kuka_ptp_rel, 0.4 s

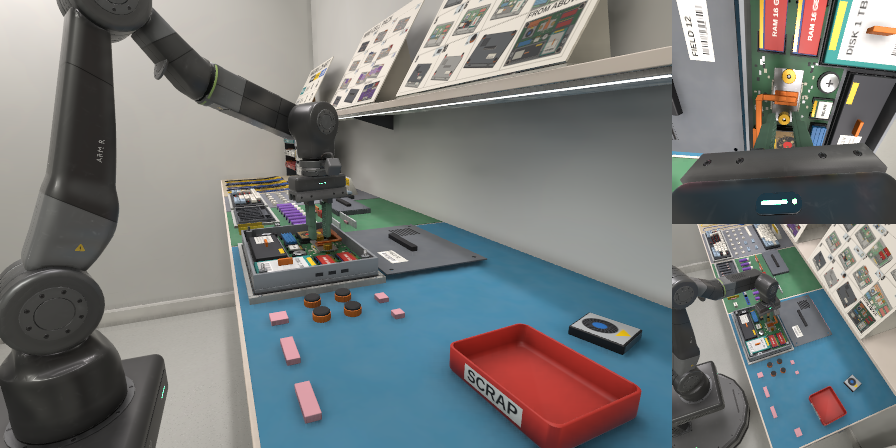R joints -27 25 86 0 69 -75, 497 149 50, 0 0 -100, -98 -20 0, 22. Torso joints 257. Base. Camera 321 -582 256, 27 93 -24, 96 -29 -3

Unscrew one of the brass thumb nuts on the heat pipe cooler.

PTP_REL {A1 -0.06, A2 0.06, A3 -0.10, A4 -0.04, A5 0.12, A6 51.43}
